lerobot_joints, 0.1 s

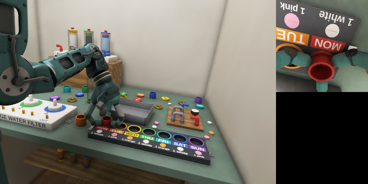R joints 8 -14 116 -40 -101 -88, 295 -96 18, 9 0 -100, 28 96 3, 38, tips 0 -29 136, 23 13 136, -23 13 136. Torso joints 783. Base. Camera -192 -297 317, 93 18 -31, 22 -97 9
{"j1.pos": 7.7, "j2.pos": -13.9, "j3.pos": 116.3, "j4.pos": -39.6, "j5.pos": -101.2, "j6.pos": -87.6, "grip.pos": 26, "thumb_x.pos": 0.0, "thumb_y.pos": -28.5, "thumb_z.pos": 136.0, "index_x.pos": 23.2, "index_y.pos": 13.4, "index_z.pos": 136.3, "middle_x.pos": -22.8, "middle_y.pos": 13.1, "middle_z.pos": 135.7, "t1.pos": 782.9, "forward.pos": 0.0, "left.pos": 0.0, "turn_left.pos": 0.0}

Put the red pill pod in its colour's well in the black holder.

{"j1.pos": 7.7, "j2.pos": -13.9, "j3.pos": 116.2, "j4.pos": -39.6, "j5.pos": -101.2, "j6.pos": -87.6, "grip.pos": 29, "thumb_x.pos": 0.0, "thumb_y.pos": -30.2, "thumb_z.pos": 136.0, "index_x.pos": 24.8, "index_y.pos": 14.4, "index_z.pos": 136.5, "middle_x.pos": -24.3, "middle_y.pos": 14.1, "middle_z.pos": 135.6, "t1.pos": 782.9, "forward.pos": 0.1, "left.pos": 0.0, "turn_left.pos": 0.0}
